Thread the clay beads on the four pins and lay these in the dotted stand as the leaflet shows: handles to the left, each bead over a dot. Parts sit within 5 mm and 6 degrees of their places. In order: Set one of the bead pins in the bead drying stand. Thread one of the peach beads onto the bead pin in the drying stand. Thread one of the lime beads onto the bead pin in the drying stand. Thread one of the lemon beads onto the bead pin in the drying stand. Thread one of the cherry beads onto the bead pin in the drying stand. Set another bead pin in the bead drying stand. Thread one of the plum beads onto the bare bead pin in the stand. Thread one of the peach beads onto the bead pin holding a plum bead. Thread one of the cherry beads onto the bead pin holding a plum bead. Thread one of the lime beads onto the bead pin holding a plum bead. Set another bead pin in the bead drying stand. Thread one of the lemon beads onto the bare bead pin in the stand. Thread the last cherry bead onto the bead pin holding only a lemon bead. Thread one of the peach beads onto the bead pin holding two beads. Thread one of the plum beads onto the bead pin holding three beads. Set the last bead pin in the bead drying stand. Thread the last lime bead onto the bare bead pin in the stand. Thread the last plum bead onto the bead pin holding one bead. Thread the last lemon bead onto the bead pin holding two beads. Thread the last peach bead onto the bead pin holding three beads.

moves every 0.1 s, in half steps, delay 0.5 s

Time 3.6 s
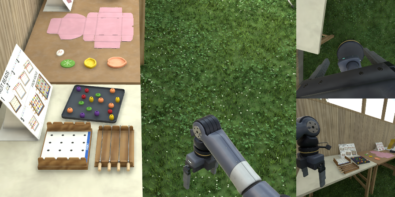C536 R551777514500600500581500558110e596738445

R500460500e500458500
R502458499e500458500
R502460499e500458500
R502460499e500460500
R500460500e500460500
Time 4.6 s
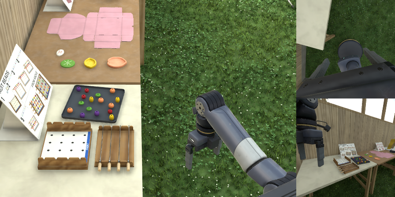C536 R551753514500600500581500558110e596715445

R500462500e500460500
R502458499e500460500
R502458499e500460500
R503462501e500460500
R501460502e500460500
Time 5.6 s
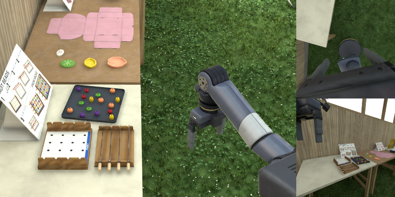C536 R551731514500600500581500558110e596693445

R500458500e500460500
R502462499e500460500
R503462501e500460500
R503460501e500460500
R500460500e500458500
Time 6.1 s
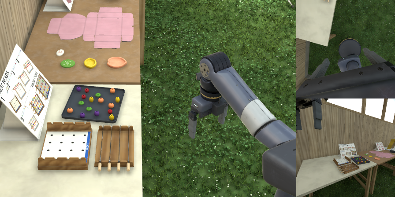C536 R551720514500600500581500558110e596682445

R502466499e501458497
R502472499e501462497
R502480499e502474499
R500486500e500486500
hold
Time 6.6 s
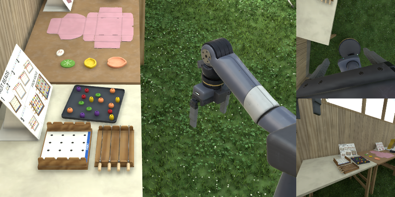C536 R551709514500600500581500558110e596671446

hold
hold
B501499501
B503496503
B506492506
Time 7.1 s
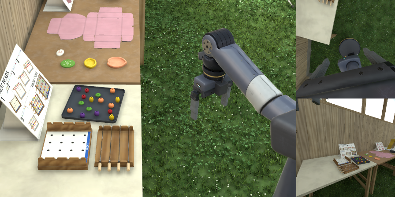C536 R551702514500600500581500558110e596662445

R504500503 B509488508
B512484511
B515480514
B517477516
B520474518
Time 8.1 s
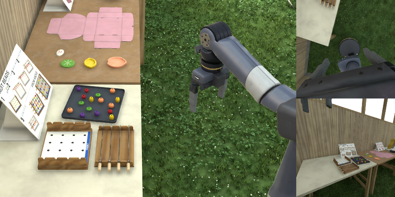C536 R550702524500600500578500563110e599662457

B535455532
B537454533
B538452535
B539450536
B541448537
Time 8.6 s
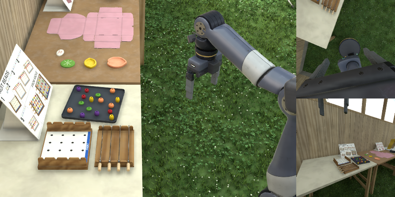C536 R547702542500600500571500570110e603662478

B543445539
B544445540
B545444541
B546443541
B545443540
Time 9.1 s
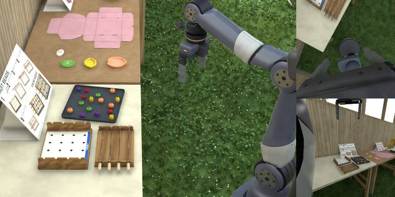C536 R541702565500600500561500579110e604662509

B545442541
B546442542
B546443542
B545444541
B545443541
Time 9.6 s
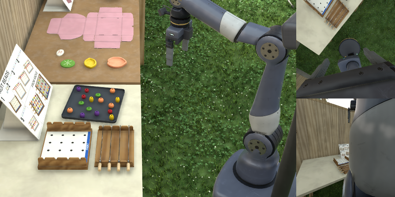C536 R530702592500600500548500588110e601662546

B545443540
B543445539
B542447538
B540450537
B539451536
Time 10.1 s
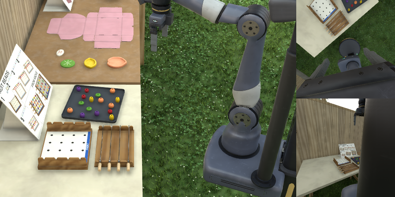C536 R514702616500600500534500594110e592662582

B538452534
B536455532
B534457531
B532459530
B529462527
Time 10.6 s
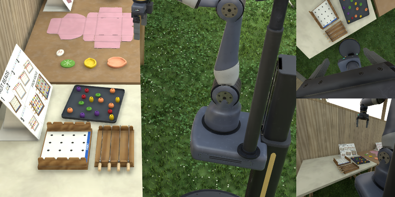C536 R496702637500600500519500598110e578662615

B526465524
B524468522
B522472520
B519476518
B516479515
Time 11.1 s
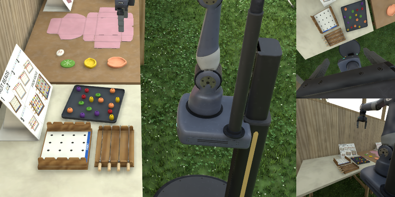C536 R479702652500600500507500600110e563662640

B513482513
B510486510
B508489507
B505493504
hold
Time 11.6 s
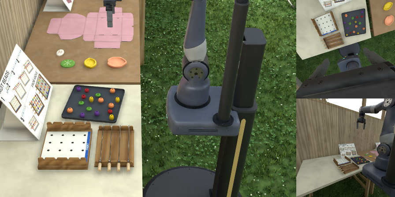C536 R467702660500600500500500600110e551662656

hold
hold
hold
hold
R500522487500490500460
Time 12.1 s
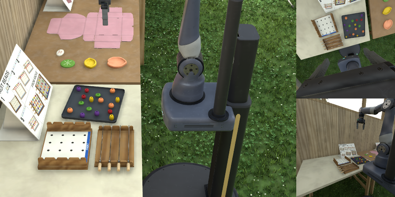C536 R463702663500600500497500600110e545662662

R499548470500480500460
R498568454500474500460
R497578448500468500460
R497584444498466501460
R497586444498464501460
R497586444498464501460
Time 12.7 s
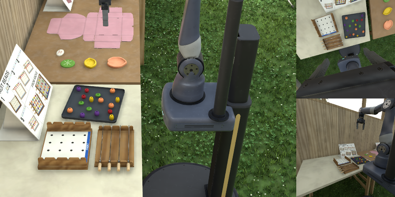C536 R463704662500600500494500600108e546662662

R497586444500466500467
R497586442500466500500
R497586442498464501500
R497584444498466501500
R498586445498466501500
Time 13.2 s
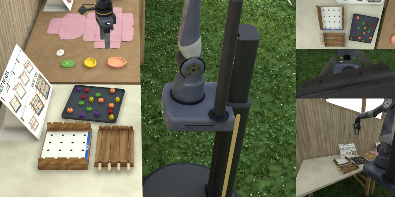C536 R462726647500600500464500593063e545662661

R497586444498464501500
R497584444498464501500
R497586444498466501500
R497586444498466501500
R497584444500466500500
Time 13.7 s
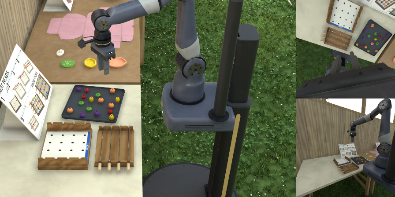C536 R461750631500600501436500577030e537664657

R497584444500464500500
R496584444498464501500
R496586444498466501500
R497584444498466501500
R497584444498466501500
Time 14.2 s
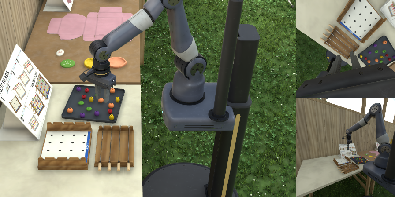C536 R460775615500600500414500551030e523669647

R497582446498468501500
R497578448498474501500
R498564459498482501500
R500548471499490503500
R500526487
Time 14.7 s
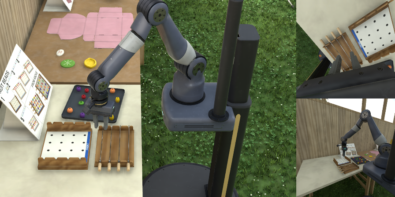C536 R459799599500600500402500519030e508680633

R501506497500500500500
hold
hold
hold
hold
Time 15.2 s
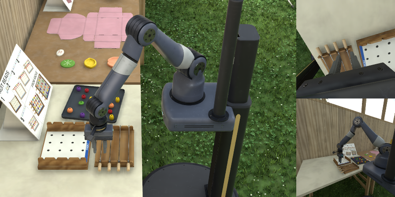C536 R458819586500600500400500498030e499693620

R502496504
hold
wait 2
R500516496500500500497
R499536489
R498550486500498500500
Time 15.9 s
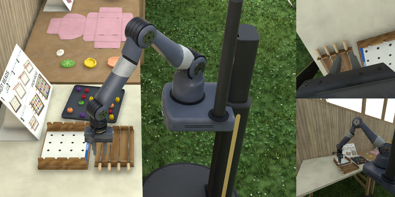C536 R458819585500600500400500498030e499694619

R497552484
R498546492
R499538498498500501500
R500534500
R503528501
R503516501
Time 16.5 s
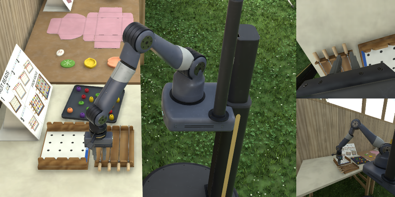C536 R458826583500600500400500497027e496699616

R501504502
hold
hold
R501498502500500500473
hold
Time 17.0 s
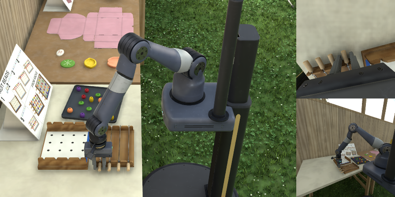C536 R458837582500600500400500497027e492707612

hold
hold
hold
hold
R503496501
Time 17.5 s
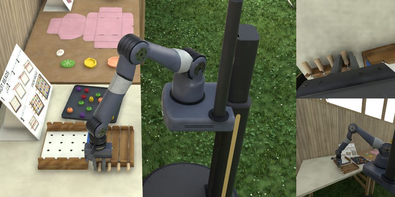C536 R457838582500600500400500497020e492708612

R503484501
R501468502
R502454504
R499444503
R496432502499500503500
R487426500500500504500
R457440498501500506500
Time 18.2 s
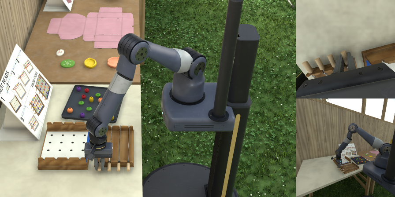C536 R458837582500600500400500497013e493707612

R424462494500500509500
R408480493500500509500
R404490493500500509500
R401492492501500511500
R401492492499500512500
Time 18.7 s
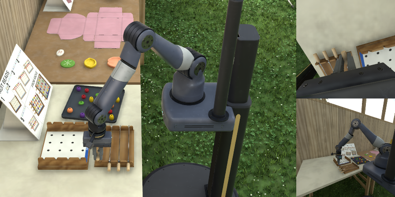C536 R456820582498600499400498497013e498696617

R405492492499500512500
R404492493499500512500
R405498492498500510500
R412508493500500509500
R434518496499500507500
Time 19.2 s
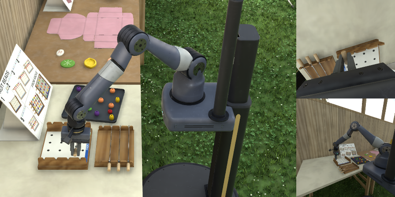C536 R431815579490600500401490497013e491703619

R456524496500500504500
R480516501500500504500
R496504502
hold
hold
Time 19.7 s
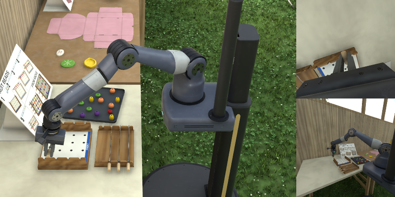C536 R405815577482598499402482497013e481719618

R503518505
R504538509500502500500
R502544510
R503534505
R502526504
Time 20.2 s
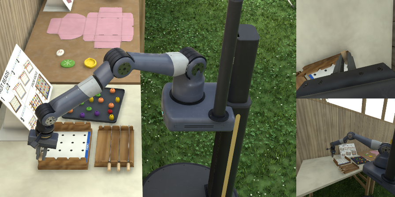C536 R399818576479598499402479497013e478727618

R503520501
R503510501
hold
hold
R501498502500500500521
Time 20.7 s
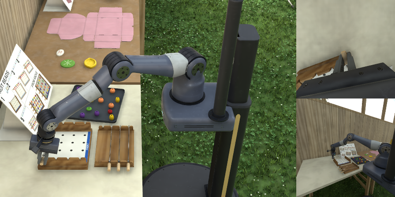C536 R399827577479598499402479498013e477731617

hold
hold
hold
R504492503
R504470503502500499500
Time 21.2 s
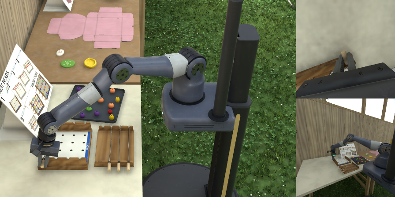C536 R399830577479598499402479497013e476733617

R504442503504500498500
R509422509508500498500
R521416521512502497500
R543438544516502497500
R565464567522502496500
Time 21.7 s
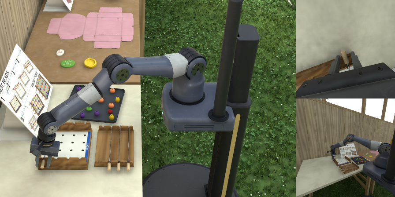C536 R399830577479598499402479497034e476733617

R576478577526502494500
R579482578525502492500
R579484578525502492500
R579484578526502494500
R581486577526502494500
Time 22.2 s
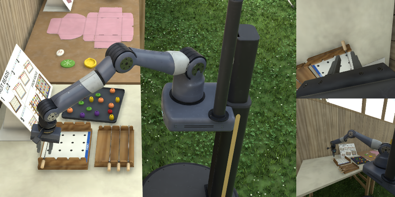C536 R404812582481598508402481497034e481719618

R581486577526502494500
R580486579526502494500
R577486578526502494500
R580484579527502492500
R579484578525504492500
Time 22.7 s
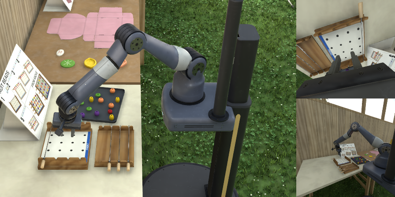C536 R425807603486594532401487494034e490701622

R578486576526504494500
R576486575526502494500
R563490563522502494500
R547492547516502497500
R525496526
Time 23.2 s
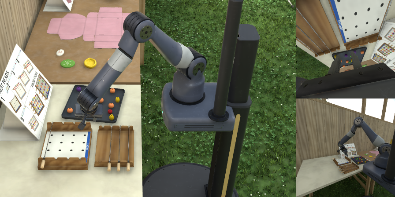C536 R446803624492584554400494494034e498691625

R508498507502500499500
hold
hold
hold
hold
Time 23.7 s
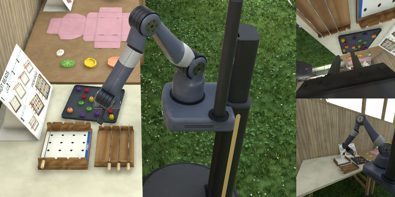C536 R464800642496572570400500495034e502686627

R501500502
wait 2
R500510524500500500503
R499520549
R499528572
R498534583
R496538588
R495540587
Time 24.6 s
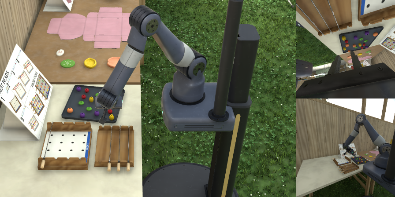C536 R465800643497571570400500495034e502686627

R497544588
R497544586
R498546583
R498546579
R498538565
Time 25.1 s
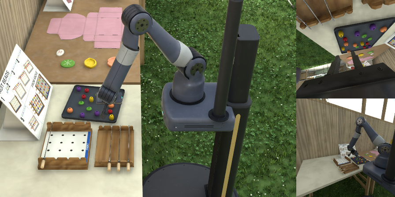C536 R463810664497571570400500495037e495689635

R497526546
R498512523
R501502506500498500500
hold
hold
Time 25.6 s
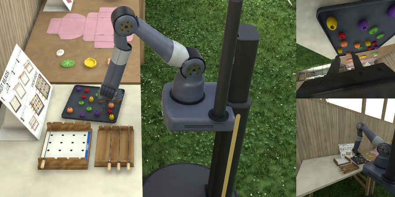C536 R462823687497571571400500495037e482697648

hold
R501500502
R501508502
R501524502
R500532500
R500534500
R501530502
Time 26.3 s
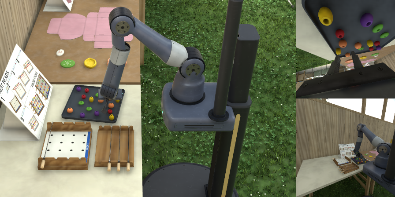C536 R462825691496571570400500494037e479700652

R501524502
R503516501
hold
hold
hold
